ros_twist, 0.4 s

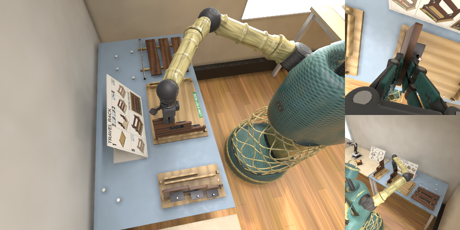R 805 10 230, 0 1 -100, 2 -100 -1, 10. Base. Camera 851 455 1059, -7 -49 -87, -99 15 0

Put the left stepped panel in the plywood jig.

twist: {linear: {x: 0.001, y: 0.002, z: -0.002}, angular: {x: 0.01, y: 0.00, z: 0.00}}
gripper: {position: 0.029}
cmd_vel: {linear: {x: 0.000, y: 0.000}, angular: {z: 0.000}}
